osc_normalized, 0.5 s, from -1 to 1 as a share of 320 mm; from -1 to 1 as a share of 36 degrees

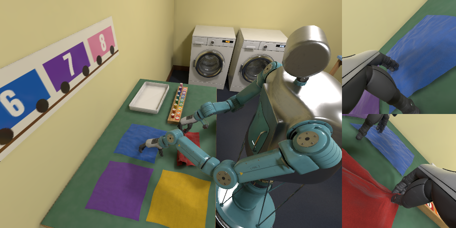R 495 -89 34, 6 0 -100, 100 0 6, 0, tips 15 43 124, 21 56 126, 4 60 124. L 654 93 19, 13 0 -99, -99 0 -13, 96, tips 16 11 123, 21 -106 124, 4 -106 125. Base. Camera 435 641 818, 15 -74 -66, -98 -20 1

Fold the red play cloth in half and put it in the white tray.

[0.000, 0.000, 0.000, 0.000, 0.000, 0.000, 1.00, 0.000, 0.000, 0.000, 0.000, 0.000, 0.000, 0.000, 0.000, 0.000, -0.020, 0.001, 0.086, -0.008, 0.022, 0.001, -0.32, -0.002, -0.057, 0.002, 0.000, 0.069, 0.003, 0.000, 0.063, 0.000, 0.000, 0.000, 0.000]
